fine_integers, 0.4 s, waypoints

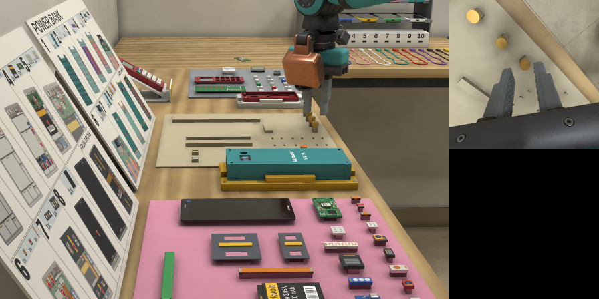R 672 -479 875, 0 0 -100, -96 29 0, 24. Camera 605 818 1208, 18 -93 -31, -98 -19 1
67190,-47876,87464,-18675,25239,54,2439

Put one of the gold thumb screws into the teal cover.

67074,-47764,85254,-18672,25241,52,2439
